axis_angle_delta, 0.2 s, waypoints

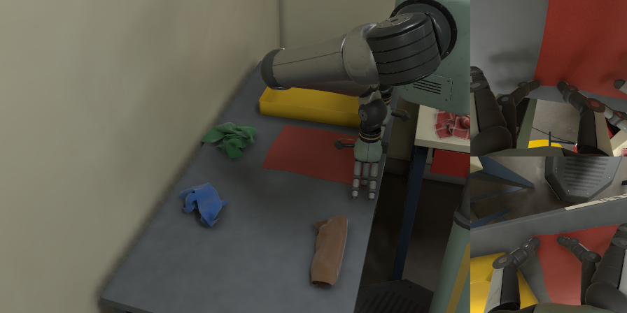R 282 -228 19, 0 1 -100, -17 99 1, 27, tips 0 -23 145, 23 103 129, 0 22 146, -23 101 131. L 229 -40 18, 0 2 -100, 40 -92 -1, 27, tips 0 23 145, 23 -101 130, 0 -22 146, -23 -102 129. Base. Camera -214 1048 998, 52 -60 -61, -79 -61 -7

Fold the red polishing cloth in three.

right position: 0.0 0.0 -0.2; rotation: 0.90 0.39 -0.17 0.3; gripper: 2.8; thumb: 0.0 0.0 0.0; index: 0.0 0.0 0.0; middle: 0.0 0.1 0.1; ring: 0.0 0.2 -0.2
left position: 0.0 0.1 -0.2; rotation: 0.85 0.52 0.06 0.3; gripper: 2.8; thumb: 0.0 0.0 0.0; index: 0.0 -0.2 -0.2; middle: 0.0 0.0 0.0; ring: 0.0 0.0 0.0
base: 0.0 0.0 0.0
